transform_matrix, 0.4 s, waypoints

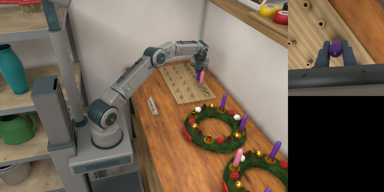R 719 382 98, 19 28 -94, 83 -56 0, 21. Base. Camera 84 -814 909, 16 78 -61, 97 -22 -2
matrix: 0.531 0.826 0.191 0.719 0.776 -0.564 0.283 0.382 0.342 -0.002 -0.940 0.098; gripper: 0.021
base: 0.000 0.000 0.000

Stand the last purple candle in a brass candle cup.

matrix: 0.530 0.826 0.191 0.719 0.776 -0.564 0.283 0.381 0.342 -0.001 -0.940 0.134; gripper: 0.019
